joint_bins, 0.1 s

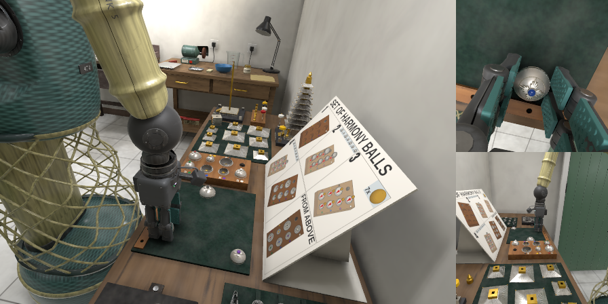R joints 140 19 -8 125 -39 -15 23, 567 -367 28, 1 0 -100, -6 -100 0, 35. Torso joints 578. Camera 705 -696 429, -4 86 -52, 99 10 8

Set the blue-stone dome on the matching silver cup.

132 126 131 129 131 124 129 66 128
